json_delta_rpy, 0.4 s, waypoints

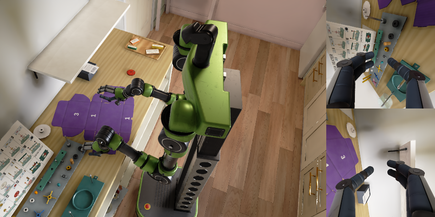R 517 -204 1138, 99 2 -15, 15 -3 99, 30, tips 0 -24 145, 12 23 147, -12 23 147. L 516 131 1046, 72 0 -69, -69 0 -72, 30, tips 0 24 145, 12 -23 146, -12 -23 146. Base. Camera 153 794 2434, 0 -59 -80, -99 -12 9

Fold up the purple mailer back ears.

{"right": {"position": {"x": 31.3, "y": 14.5, "z": -96.9}, "rotation": {"roll": -1.4, "pitch": 30.5, "yaw": -0.2}, "grip": 0.24, "thumb": {"thumb_x": 0.0, "thumb_y": -0.2, "thumb_z": 0.1}, "index": {"index_x": 0.0, "index_y": 0.3, "index_z": 0.1}, "middle": {"middle_x": 0.0, "middle_y": 0.3, "middle_z": 0.1}}, "left": {"position": {"x": 0.4, "y": 0.0, "z": -0.2}, "grip": 0.24, "thumb": {"thumb_x": 0.0, "thumb_y": 0.3, "thumb_z": 0.1}, "index": {"index_x": 0.0, "index_y": -0.4, "index_z": -0.2}, "middle": {"middle_x": 0.0, "middle_y": -0.4, "middle_z": -0.2}}}
